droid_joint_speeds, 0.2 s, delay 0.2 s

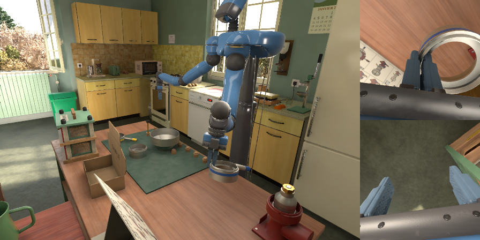R joints 51 50 50 0 -100 -51, 469 -698 954, 0 0 -100, 0 100 0, 94. L joints 62 29 96 4 -114 6, 341 683 1001, 15 14 -98, -91 40 -8, 9. Torso joints 702. Base. Camera 586 1398 1453, -15 -93 -34, -99 15 2

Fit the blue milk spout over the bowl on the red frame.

[0.00, 0.00, 0.00, 0.00, 0.00, 0.00, 0.00, 0.38, 0.29, -0.22, 0.01, -0.01, -0.24, 0.99, 0.000, 0.000, 0.000, 0.00]
